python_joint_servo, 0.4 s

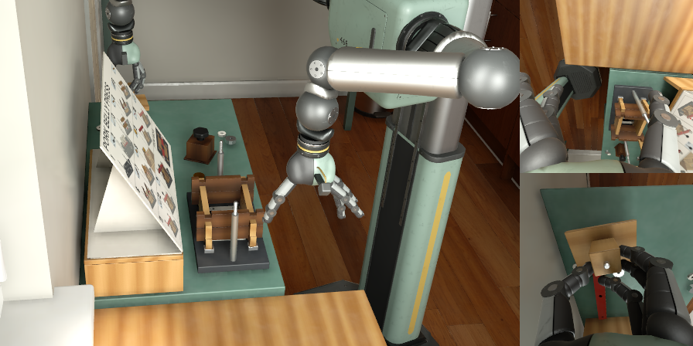R joints 101 61 -124 68 -71 15 -69, 527 -557 100, -3 1 -100, -98 22 3, 34, tips 0 -25 144, 23 24 147, 0 26 147, -23 -8 140. L joints 131 60 -129 129 -76 13 -42, 413 307 224, 0 0 -100, 96 -27 0, 126, tips 0 76 145, 23 -102 129, 0 -74 147, -23 -102 129. Torso joints 765. Base. Camera 1033 1304 1078, -38 -74 -55, -91 42 6
right.servo_j([1.769, 1.058, -2.171, 1.193, -1.231, 0.260, -1.207])
right.gripper.move(0.034)
right.move_thumb(0.000, -0.025, 0.144)
right.move_index(0.023, 0.024, 0.147)
right.move_middle(0.000, 0.026, 0.147)
right.move_ring(-0.023, -0.008, 0.140)
left.servo_j([2.280, 1.042, -2.251, 2.245, -1.327, 0.233, -0.727])
left.gripper.move(0.126)
left.move_thumb(0.000, 0.076, 0.145)
left.move_index(0.023, -0.102, 0.129)
left.move_middle(0.000, -0.074, 0.147)
left.move_ring(-0.023, -0.102, 0.129)
torso.move(0.765)
base.move(0.000, 0.000, 0.000)

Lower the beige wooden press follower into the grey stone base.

right.servo_j([1.915, 1.186, -2.113, 1.649, -1.355, 0.120, -1.265])
right.gripper.move(0.019)
right.move_thumb(0.000, -0.001, 0.135)
right.move_index(0.023, 0.005, 0.141)
right.move_middle(0.000, 0.005, 0.141)
left.servo_j([2.279, 1.041, -2.251, 2.243, -1.326, 0.233, -0.728])
left.move_thumb(0.000, 0.075, 0.145)
left.move_index(0.023, -0.103, 0.129)
left.move_ring(-0.023, -0.103, 0.129)
